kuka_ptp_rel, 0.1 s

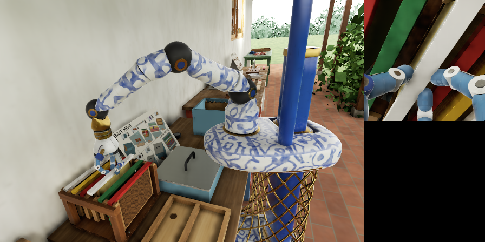R joints -34 55 -31 76 31 57 21, 606 150 189, 1 0 -100, 91 -41 0, 20, tips 0 -22 146, 13 9 144, -13 9 144. Torso joints 595. Base. Camera 310 818 649, 1 -92 -38, -100 2 -8

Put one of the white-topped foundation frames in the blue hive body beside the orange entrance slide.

PTP_REL {A1 -0.23, A2 -1.89, A3 -0.55, A4 -0.60, A5 -1.04, A6 2.31, A7 0.66}
GRIP(4.8)
SET_index({index_x 1.4, index_y -0.7, index_z -0.4})
SET_middle({middle_x -1.1, middle_y -1.1, middle_z 0.1})
